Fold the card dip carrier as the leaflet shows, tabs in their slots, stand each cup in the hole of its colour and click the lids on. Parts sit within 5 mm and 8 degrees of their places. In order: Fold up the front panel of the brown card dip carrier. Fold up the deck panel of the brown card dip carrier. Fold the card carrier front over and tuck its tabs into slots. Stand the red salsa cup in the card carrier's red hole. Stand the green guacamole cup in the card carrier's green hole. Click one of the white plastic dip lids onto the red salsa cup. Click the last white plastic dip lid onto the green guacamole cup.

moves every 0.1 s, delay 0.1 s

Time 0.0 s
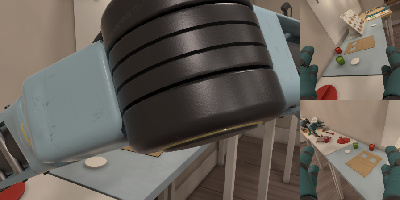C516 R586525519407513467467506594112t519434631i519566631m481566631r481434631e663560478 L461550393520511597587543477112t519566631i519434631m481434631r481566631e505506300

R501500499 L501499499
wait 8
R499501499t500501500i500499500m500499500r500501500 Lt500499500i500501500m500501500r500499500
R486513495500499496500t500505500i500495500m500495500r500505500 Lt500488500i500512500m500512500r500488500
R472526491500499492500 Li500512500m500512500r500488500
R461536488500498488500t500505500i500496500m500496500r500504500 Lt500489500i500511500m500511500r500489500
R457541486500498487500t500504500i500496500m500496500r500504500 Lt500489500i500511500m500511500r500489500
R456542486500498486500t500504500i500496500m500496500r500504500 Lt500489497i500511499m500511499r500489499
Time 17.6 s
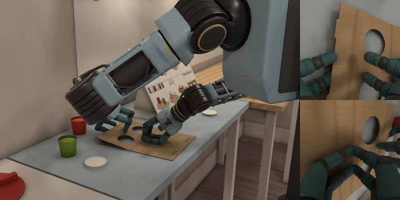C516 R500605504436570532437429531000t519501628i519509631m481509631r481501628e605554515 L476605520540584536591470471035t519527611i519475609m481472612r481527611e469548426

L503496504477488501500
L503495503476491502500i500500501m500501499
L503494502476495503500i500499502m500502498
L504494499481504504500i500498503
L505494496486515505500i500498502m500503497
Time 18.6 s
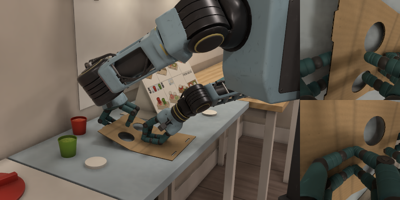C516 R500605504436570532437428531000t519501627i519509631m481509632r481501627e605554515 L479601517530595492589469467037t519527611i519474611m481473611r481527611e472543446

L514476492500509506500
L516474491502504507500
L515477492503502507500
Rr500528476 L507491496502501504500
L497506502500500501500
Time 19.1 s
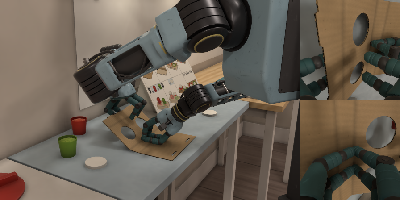C516 R500605504436570532438428531000t519501627i519510631m481509632r481502627e605554515 L484592514520597490587477456037t519527611i519473611m481473611r481527611e469542443

L491517505498500498500
L489521506498500497500
L490523505
R500503502 L491522505499500498500
R500494502 L494516503
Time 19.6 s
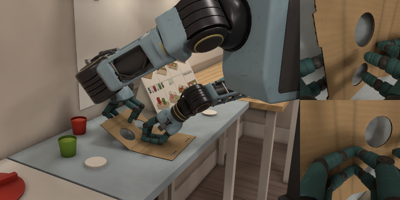C516 R500605504436570532437429531000t519501627i519509631m481509632r481502627e605554515 L481599515523597489586474457037t519527611i519473611m481474610r481527611e472543446

R502485501
R512484496
R525488489 Lm500499501
R534494484
R536498484
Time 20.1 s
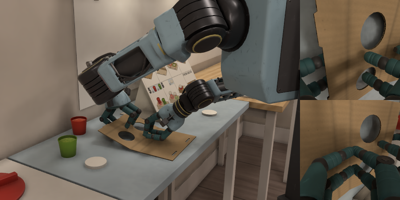C516 R504601503436570532437428531000t519500628i519509631m481509632r481502627e610554517 L479602516524596488586473457037t519527611i519473611m481474610r481527611e472543446

R526504489e517503503
R514511494
R506515497t500519487i500462472m500462471r500525480
R502515499t500513491i500470480m500469479r500518486
R502510499t500507495i500478487m500478487r500510493
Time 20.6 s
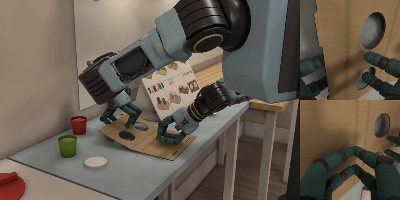C516 R512604500436569532438428531000t519500628i519509631m481509632r481501627e615556517 L479602516524596488586474457037t519527611i519473611m481473611r481527611e472543446

Rt500501499i500488494m500488494r500501498
R502505499t500510494i500475485m500475485r500514491
Rt500519486i500463471m500462470r500526478
Rt500521485i500460469m500460468r500529476
hold
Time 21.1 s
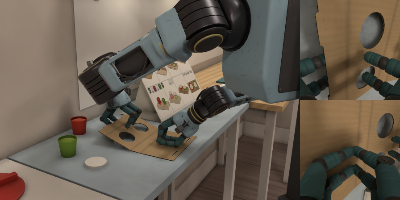C516 R512605499436570532437429531000t519500627i519509631m481509631r481501626e614556517 L479602516524596488586474457037t519527611i519473611m481473611r481527611e472543446

Rr500527478 L500500500501500501500t500498499i500503499m500503499r500497499
Rt500520487r500527478 L499501501t500493497i500511495m500511495r500489495
Rm500460468 L498502501501500502500t500489494i500516491m500517491r500483491
Rt500521487i500459469m500459468r500528478 L498502501501501502500t500486491i500520486m500521486r500480486
L498502501501501503500t500494496i500510494m500510494r500490494
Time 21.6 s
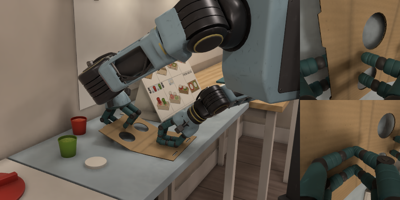C516 R512605499437571532436429531000t519501627i519509631m481509632r481502626e614556517 L479603516522597489587475457018t519518607i519484606m481484606r481515605e472543446

Ri500459468 L498503501501501503500t500503503i500493505m500493505r500508506
Rt500520486 L498503502502500504500t500500501i500497503m500498503r500505506
L499502501503500505500t500498500i500502500m500503500r500502505e496498497
L500499500504500508500t500493496i500512492m500512492r500491495
L502497499506500510500t500489492i500518485m500518485r500484488
